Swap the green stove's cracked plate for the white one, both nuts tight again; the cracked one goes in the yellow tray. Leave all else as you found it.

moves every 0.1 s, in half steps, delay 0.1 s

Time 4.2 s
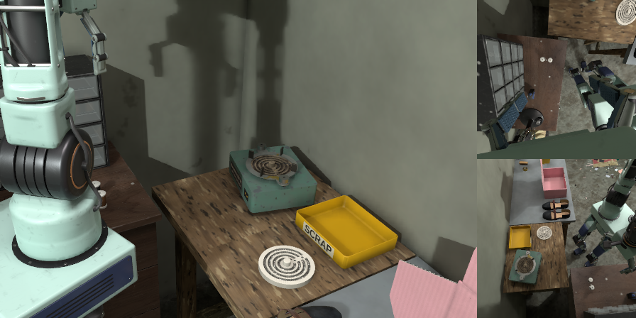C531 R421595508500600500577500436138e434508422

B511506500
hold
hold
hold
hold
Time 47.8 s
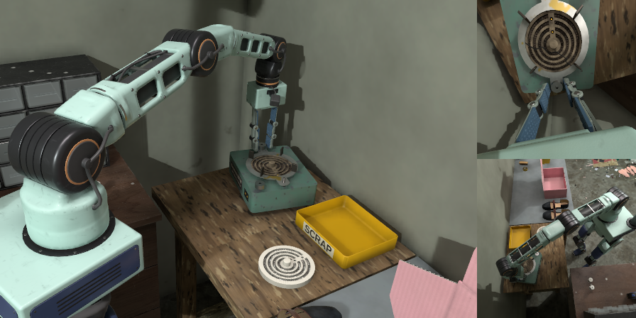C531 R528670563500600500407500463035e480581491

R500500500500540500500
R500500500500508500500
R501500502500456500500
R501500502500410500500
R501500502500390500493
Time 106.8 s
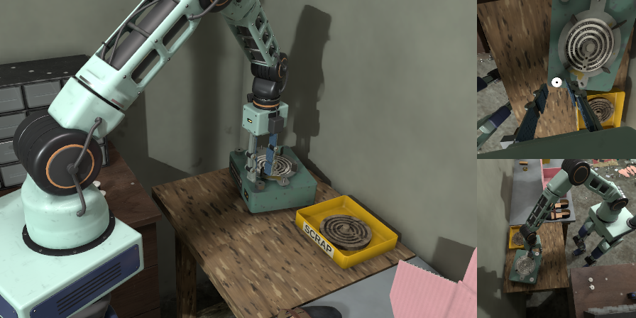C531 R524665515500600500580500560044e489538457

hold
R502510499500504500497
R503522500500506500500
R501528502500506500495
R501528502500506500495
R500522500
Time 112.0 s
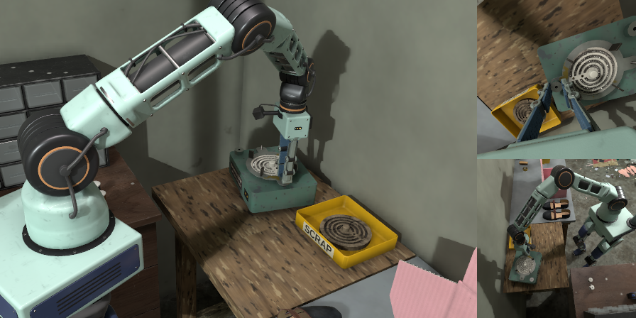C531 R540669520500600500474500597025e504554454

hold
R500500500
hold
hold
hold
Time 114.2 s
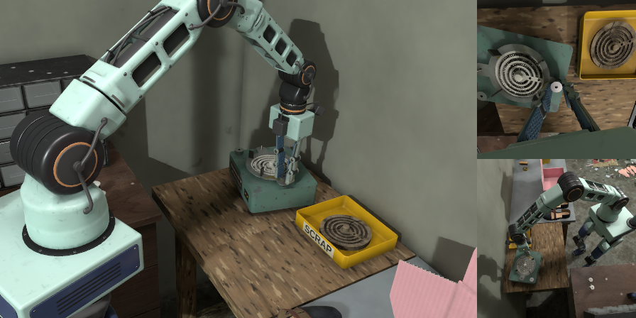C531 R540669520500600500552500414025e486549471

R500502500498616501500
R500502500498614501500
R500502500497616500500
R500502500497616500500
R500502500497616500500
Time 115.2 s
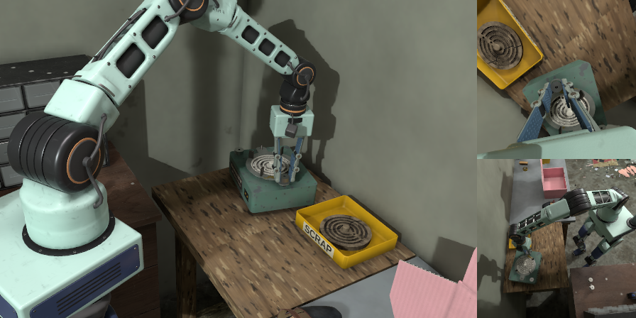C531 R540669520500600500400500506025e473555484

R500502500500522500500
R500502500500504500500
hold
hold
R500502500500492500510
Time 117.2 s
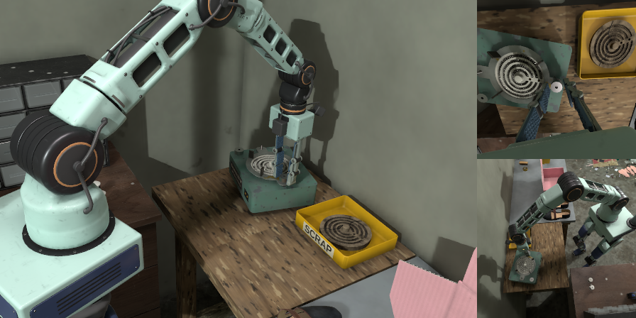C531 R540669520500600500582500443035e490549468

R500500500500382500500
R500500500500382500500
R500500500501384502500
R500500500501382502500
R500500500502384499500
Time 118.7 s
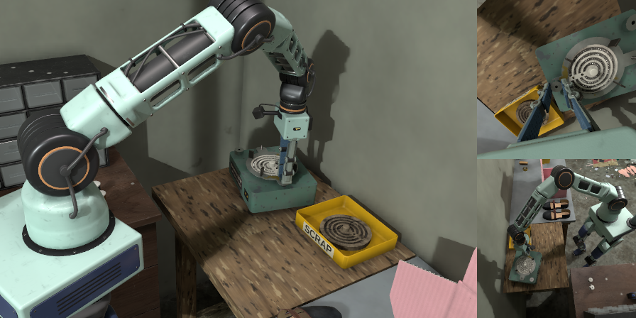C531 R540669520500600500488500599025e504554455

R500502500500616500504
R500502500500614500500
R500502500498616501500
R500502500498614501500
R500502500497616500500
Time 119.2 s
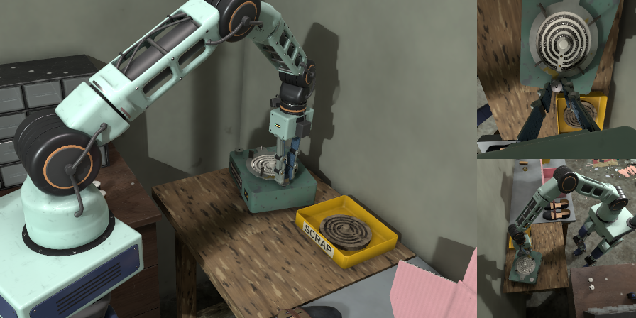C531 R540669520500600500582500558025e497550460

R501502502497616500500
R501502502498616501500
R501502502500616500500
R501502502500614500500
R501502502500614500500
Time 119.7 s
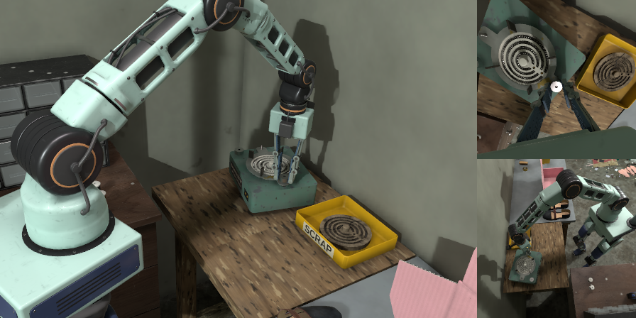C531 R540669520500600500583500444025e489549469

R501502502499614498500
R501502502498614501500
R501502502498616501500
R500502500499616498500
R500502500499616498500
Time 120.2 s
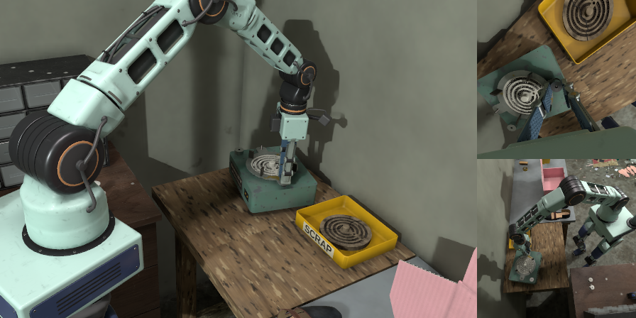C531 R540669520499600500489500401025e482550475

R502502499497616500500
R502502499497614500500
R502502499499614498500
R502502499499616498500
R502502499498614501500
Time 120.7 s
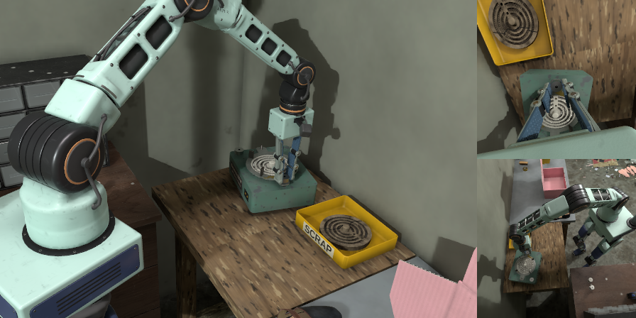C531 R540669520500600501407500464025e475553482

R502502499498606501500
R500502500497568500500
hold
hold
R502502499500500500500
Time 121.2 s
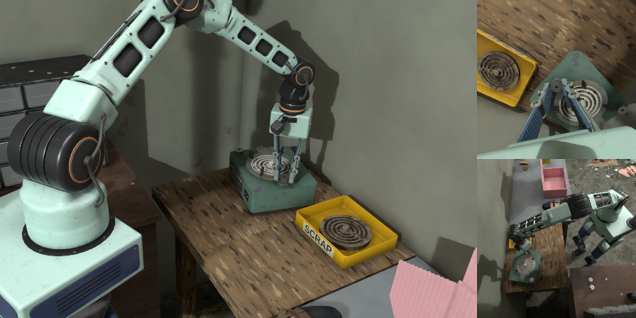C531 R540669520500600500403500525025e473555485

R502502499500498500510
R502502499500492500500
R500502500500478500500
R498500501500440500500
R498498501502402499500
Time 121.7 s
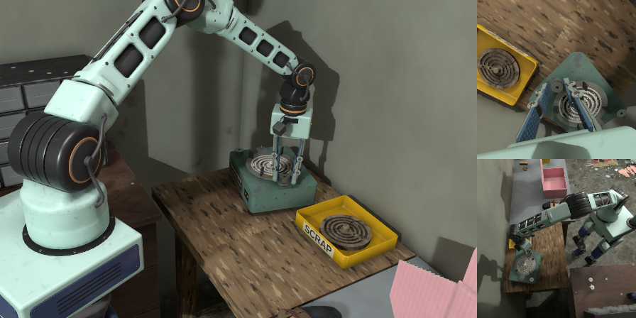C531 R540670520500600500401500512035e474554484

R500498500502384499500
R500500500500382500500
R501500502500384500500
R500500500501382502500
R499500498501382502500
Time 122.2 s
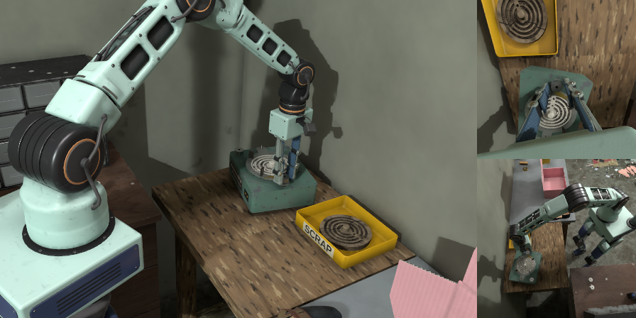C531 R540669520501600500434500425035e479551479

R500498500500382500500
R500500500500382500500
R500500500500382500500
R500500500501380502500
R500500500501384502500
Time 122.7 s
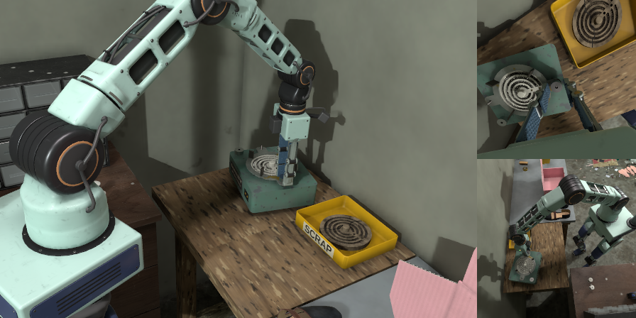C531 R540669520500600500549500413035e488549470

R500500500502382499500
R500500500502382499500
R500500500500382500500
R500500500500382500500
R500500500500382500500
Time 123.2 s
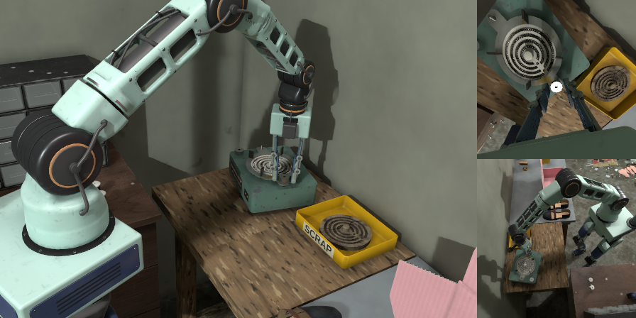C531 R540669520500600500600500506035e495550463

R500500500500384500500
R500500500500382500500
R500500500500382500500
R500500500501382502500
R500500500501388502500
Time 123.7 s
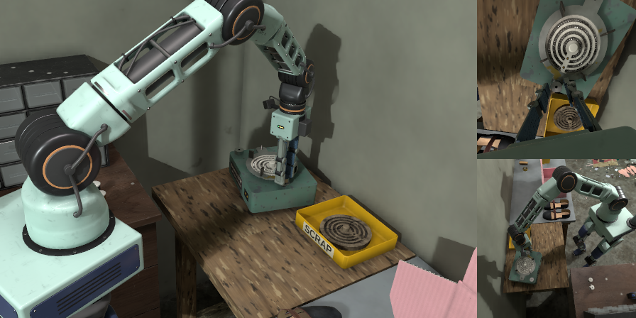C531 R540669520500600500539500592035e502552457

R500500500500406500500
R500500500500432500485
R500502500500462500500
R502502499500492500500
R498500501500544500500
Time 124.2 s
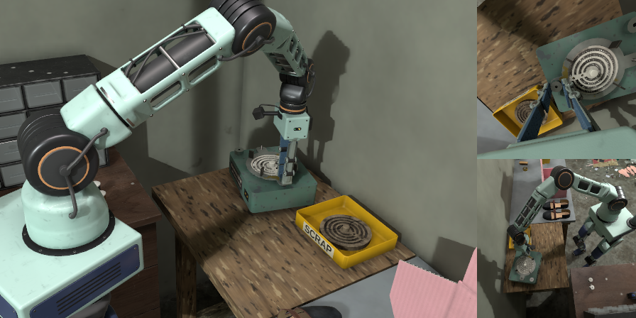C531 R540669520500600499475501597026e505554454

R498500501500592500500
R498500501500612500493
R498500501500616500504
R498500501500616500500
R498500501500614500500
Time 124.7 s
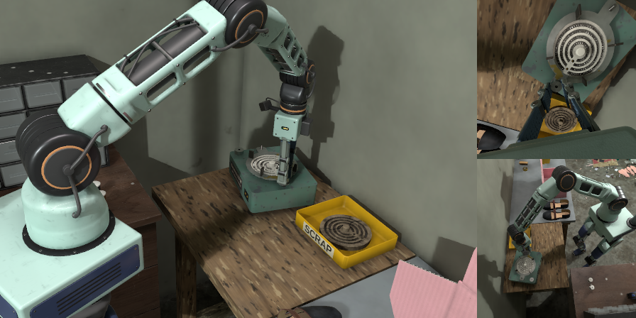C531 R540669520500600500551500586025e500552458

R498500501500614500500
R500502503498616501500
R500502503498614501500
R500502503498616501500
R501502502500614500500
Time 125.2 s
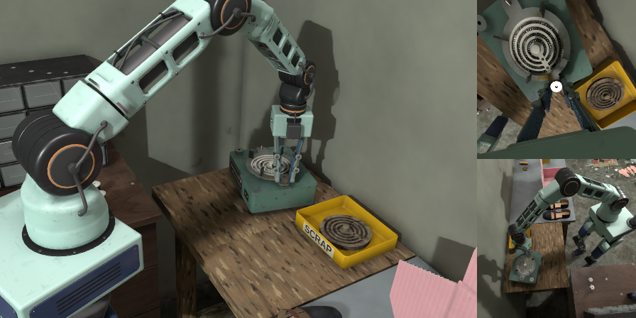C531 R540669520500600500599500484025e492549466

R501502502499614498500
R501502502499614498500
R501502502500616500500
R501502502500614500500
R501502502498616501500
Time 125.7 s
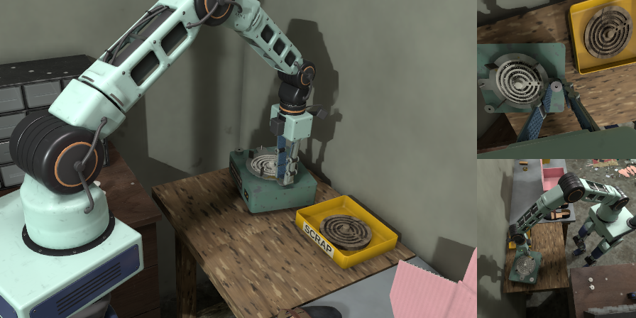C531 R540669520500600501532501405025e485549473

R501502502498616501500
R503502500499614498500
R503502500499614498500
R502502499497614500500
R502502499497614500500
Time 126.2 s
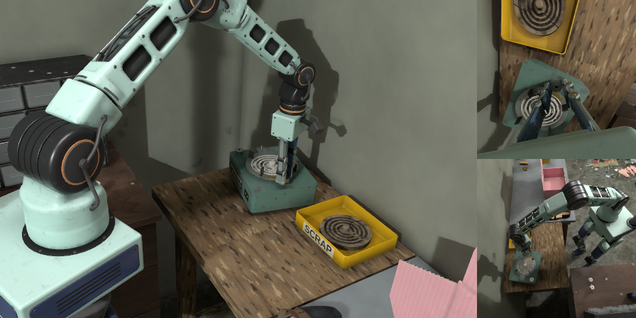C531 R540669520500600501439500421025e480551478

R502502499497614500500
R502502499498614501500
R502502499500606500500
R502502499499568498500
hold
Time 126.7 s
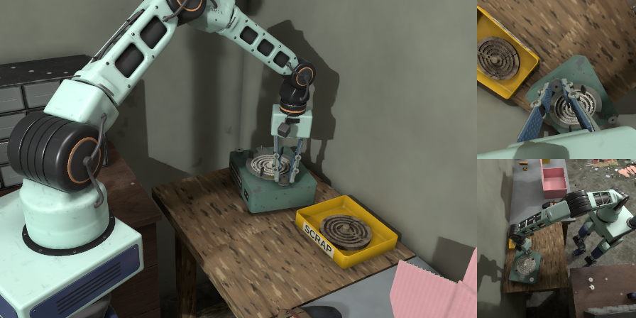C531 R540669520500600501402500521025e473555485

hold
R502502499500500500500
hold
R500502500500498500510
R500502500500492500500
R500502500500478500500
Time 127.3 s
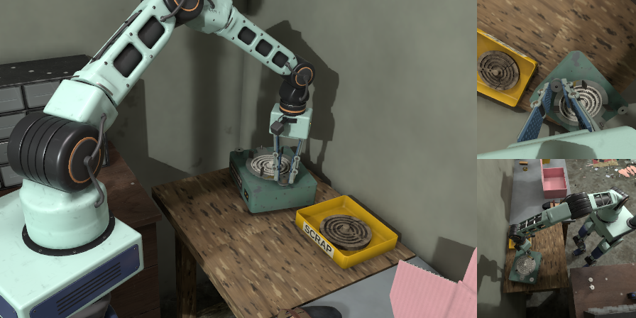C531 R540670520500600500403500523032e473555485

R500500500500440500500
R500498500500402500500
R500498500500384500500
R500500500500382500500
R500500500500382500500
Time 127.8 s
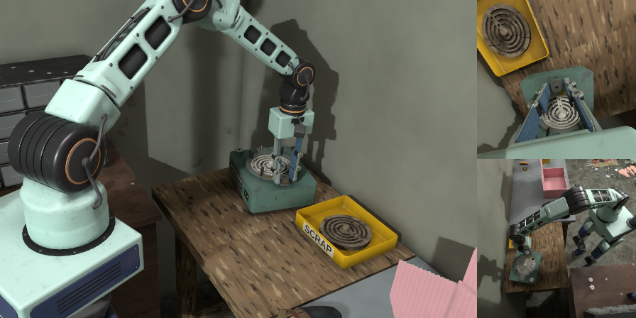C531 R540670520500600500413500451035e477553481

R500500500501382502500
R500500500501382502500
R500500500502384499500
R498500501502384499500
R497500500500384500500
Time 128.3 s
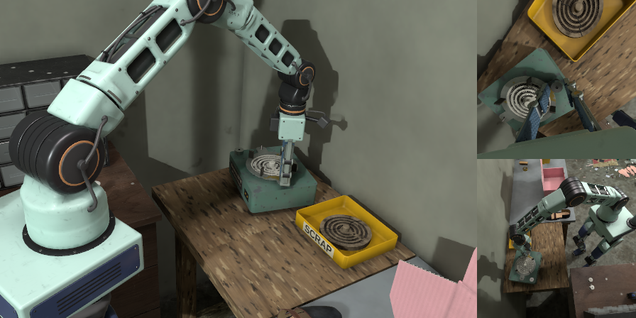C531 R540670520501600500517500401035e485549473

R500500500500382500500
R500500500501382502500
R500498500501382502500
R502500499500382500500
R500500500500380500500
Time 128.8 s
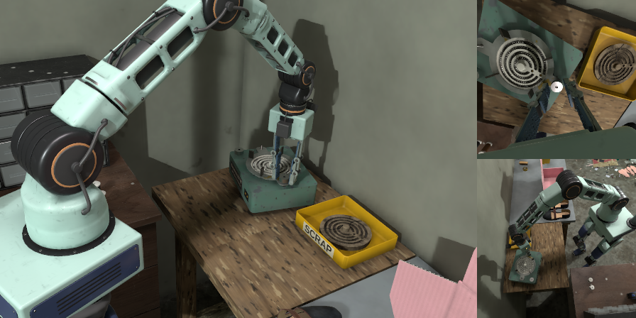C531 R540670520500600500596500473035e492549466

R500500500500384500500
R500500500500382500500
R500500500500384500500
R500500500501382502500
R500500500501380502500
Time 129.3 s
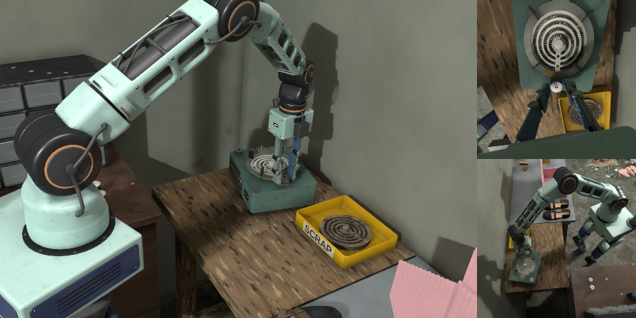C531 R540670520500600500567501574035e499551459

R500500500502382499500
R500500500502388499500
R500500500500406500500
R500500500500434500485
R498502501500464500500
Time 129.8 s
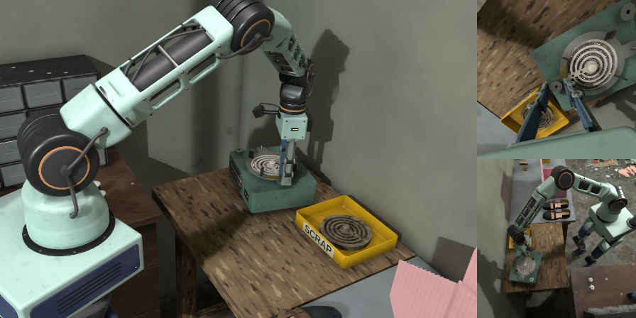C531 R540669520500600500485500599035e504554455

R500502500500492500500
R500500500501542502500
R500500500500592500500
R500500500500614500500
R500500500500618500493
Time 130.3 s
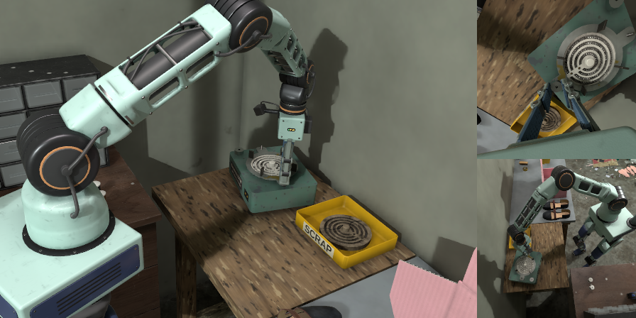C531 R540670520500600500529500596025e502552457

R500500500500616500504
R500500500497616500500
R500500500497614500500
R500500500498614501500
R500500500500614500500
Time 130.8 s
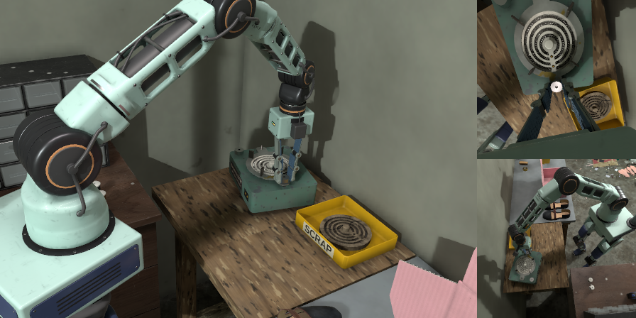C531 R540670520500600500596500528025e496550462

R500500500498614501500
R500500500498614501500
R500500500498614501500
R500502500500616500500
R500502500499614498500
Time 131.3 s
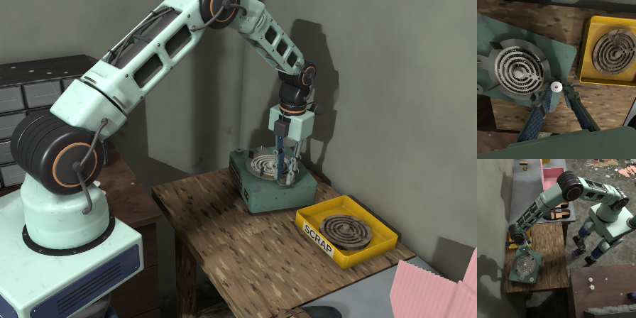C531 R540670520500600501560501420025e488549470

R500502500497614500500
R500502500498616501500
R500502500500616500500
R500502500499614498500
R500502500497614500500
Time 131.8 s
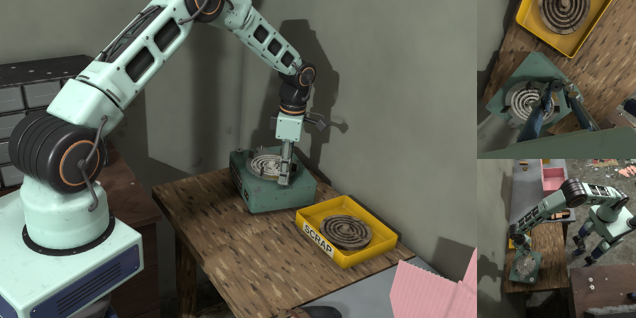C531 R540670520500600501457501410025e481550477

R500502500498614501500
R500502500498612501500
R500502500497616500500
R500502500497618500500
R500502500497608500500
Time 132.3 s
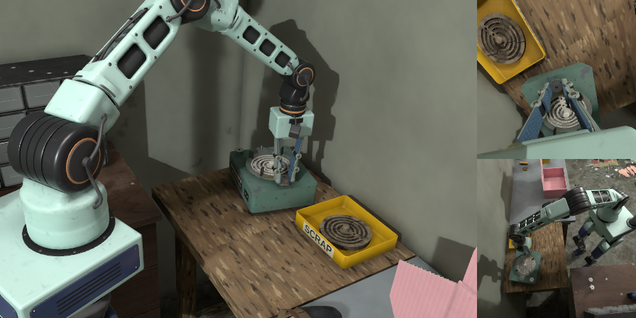C531 R540670520500600500400500496025e474554483

R500502500500566500500
R500502500500524500500
hold
hold
R500502500500492500510
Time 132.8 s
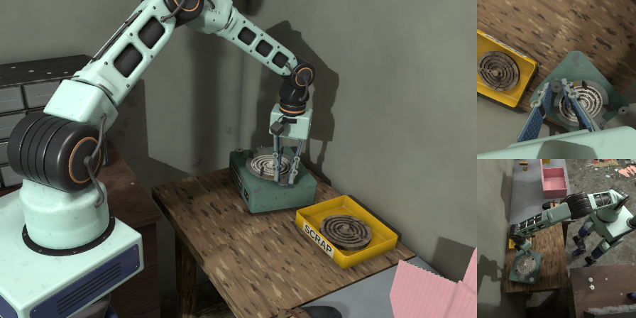C531 R540670520500600500403500526025e473555485

R500502500500476500500
R500502500500438500500
R503498500500402500500
R502498499500386500500
R500500500502382499500
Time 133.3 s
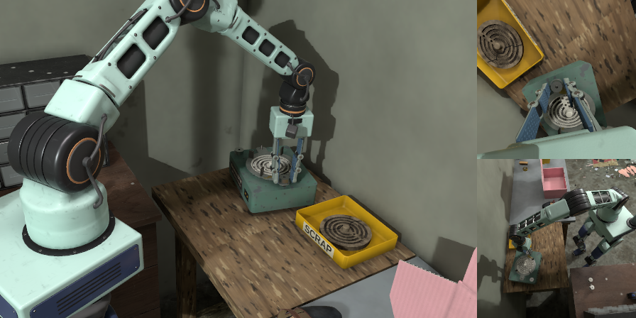C531 R540670520500600500404500471035e475554483

R498500501502382499500
R500498500500380500500
R500500500500382500500
R500500500501384502500
R500500500501382502500
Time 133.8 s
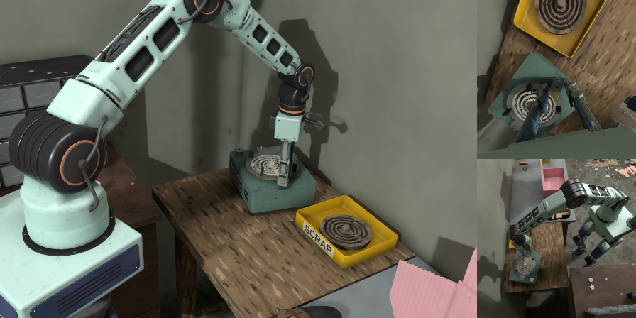C531 R540670520500600500496500400035e484550474

R500498500500384500500
R500500500500380500500
R500500500500384500500
R500500500500382500500
R500500500501382502500
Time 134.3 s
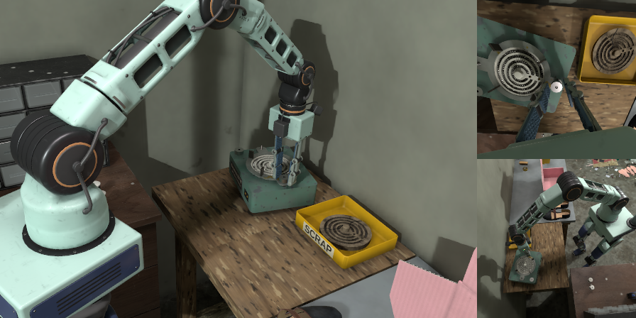C531 R540670520500600500582500443035e489549469

R500500500501384502500
R500500500500382500500
R497500500502382499500
R500500500502384499500
R502500499500382500500
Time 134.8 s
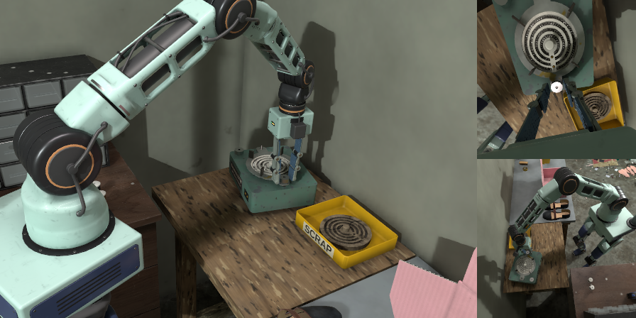C531 R540670520500600500588500548035e496550462

R500500500500382500500
R500500500500382500500
R500500500500386500500
R501500502501408502500
R500500500501432502465
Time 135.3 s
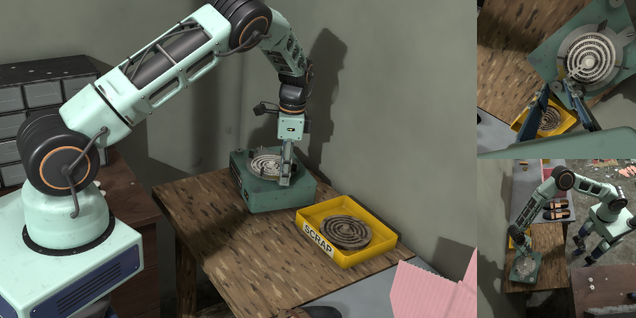C531 R540670520500600500492500600035e504554455

R499502498500462500500
R500500500500484500500
R498500501500496500500
hold
hold
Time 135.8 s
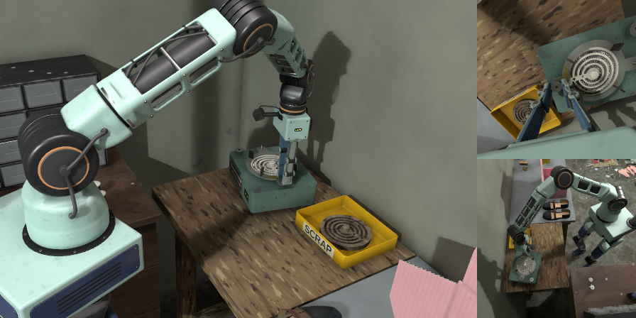C531 R540670520500600500474500596025e505555454

hold
R500500500500548500500
R500500500500596500500
R498500501500612500500
R498500501500612500500
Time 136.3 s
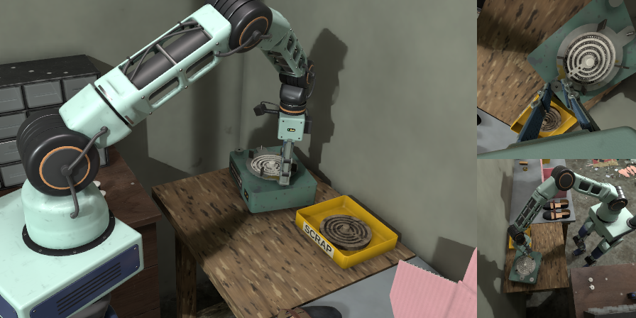C531 R540670520500600500530500595025e502552457

R498500501500612500500
R498500501498614501500
R498502501498616501500
R498502501498612501500
R500502503498614501500
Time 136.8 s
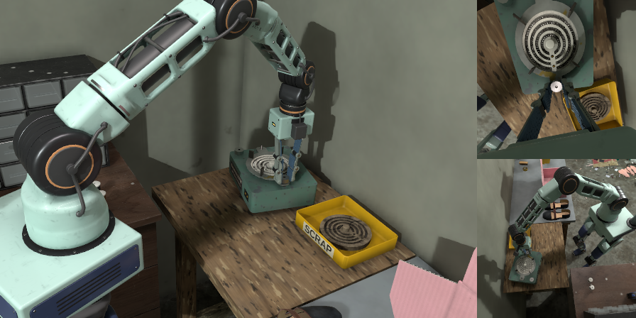C531 R540670520500600501598500518025e495550463

R500502503498612501500
R501502502498614501500
R501502502500614500500
R501502502500612500500
R501502502500614500500
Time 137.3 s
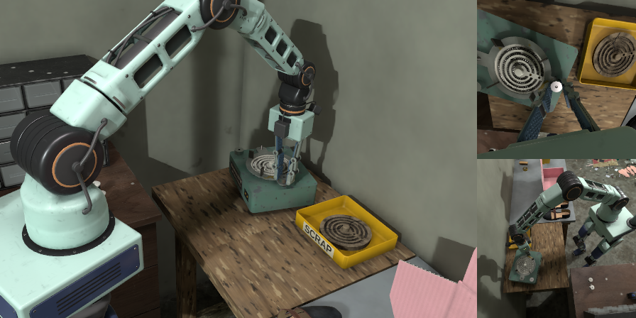C531 R540670520500600500563500423025e488549470

R501502502500614500500
R501502502500614500500
R501502502498614501500
R501502502498612501500
R500502500497614500500
